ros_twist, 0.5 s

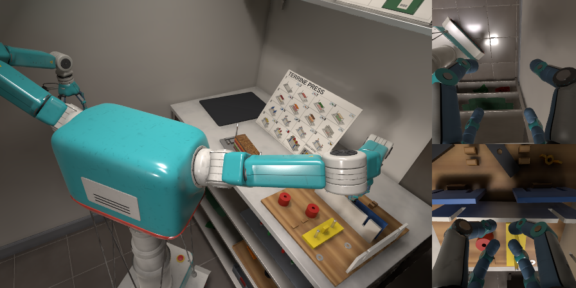R 289 -695 139, 0 1 -100, -100 -9 0, 26, tips 0 -22 122, 17 0 122, 0 17 122, -17 0 122. L 250 505 189, 0 0 -100, -7 100 0, 89, tips 0 51 123, 51 0 123, 0 -51 123, -51 0 123. Base. Camera -486 -428 831, 74 25 -62, 36 -93 6

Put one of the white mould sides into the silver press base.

right_twist: {linear: {x: -0.004, y: -0.018, z: -0.020}, angular: {x: 0.00, y: 0.00, z: -0.01}}
right_gripper: {position: 0.030}
right_thumb: {thumb_x: 0.000, thumb_y: 0.002, thumb_z: 0.001}
right_index: {index_x: 0.006, index_y: 0.000, index_z: 0.002}
right_middle: {middle_x: 0.000, middle_y: 0.006, middle_z: 0.002}
right_ring: {ring_x: -0.006, ring_y: 0.000, ring_z: 0.002}
left_twist: {linear: {x: 0.000, y: 0.000, z: 0.000}, angular: {x: 0.00, y: 0.00, z: 0.00}}
left_gripper: {position: 0.090}
left_thumb: {thumb_x: 0.000, thumb_y: 0.000, thumb_z: 0.000}
left_index: {index_x: 0.000, index_y: 0.000, index_z: 0.000}
left_middle: {middle_x: 0.000, middle_y: 0.000, middle_z: 0.000}
left_ring: {ring_x: 0.000, ring_y: 0.000, ring_z: 0.000}
cmd_vel: {linear: {x: 0.000, y: 0.000}, angular: {z: 0.000}}
